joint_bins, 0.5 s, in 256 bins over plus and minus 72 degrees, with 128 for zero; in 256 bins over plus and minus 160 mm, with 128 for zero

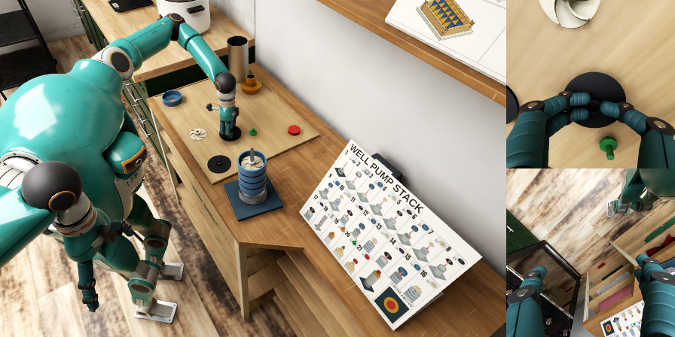R joints -12 104 59 126 -57 108 138, 254 -360 1135, 0 -1 -100, 0 100 -1, 126, tips 0 -75 146, 12 74 147, -12 74 147. L joints 48 86 -55 120 -102 72 126, 361 355 823, 1 -1 -100, 19 98 0, 13, tips 0 21 130, 12 -8 131, -12 -9 132. Torso joints 469. Base. Camera 558 -613 1730, -7 66 -75, 99 10 -1

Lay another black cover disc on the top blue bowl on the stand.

128 128 128 128 128 128 128 255 128 128 128 128 128 128 128 128 128 150 124 133 133 142 149 130 0 128 128 128 128 128 128 128 128 128 127 128 128 128
